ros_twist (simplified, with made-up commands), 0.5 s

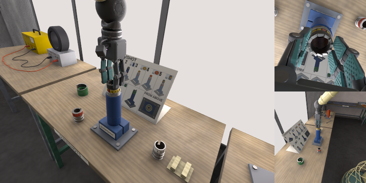R 639 -534 276, 0 0 -100, 36 93 0, 45. Camera 209 -712 520, 83 16 -53, 23 -97 7

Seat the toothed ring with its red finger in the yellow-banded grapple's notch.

twist: {linear: {x: 0.001, y: -0.001, z: -0.042}, angular: {x: 0.00, y: 0.00, z: 0.00}}
gripper: {position: 0.032}
